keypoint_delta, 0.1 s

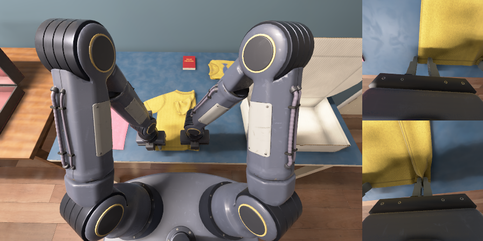R 58 711 274, 5 100 0, 100 -5 -1, 4. L -112 722 274, 6 100 0, 100 -6 -1, 26. Base. Head 0 60. Camera 736, 0 87 50, 100 0 0

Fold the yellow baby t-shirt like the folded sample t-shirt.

R488498500512501500521497500 L500502500505500499496501500 B500500500
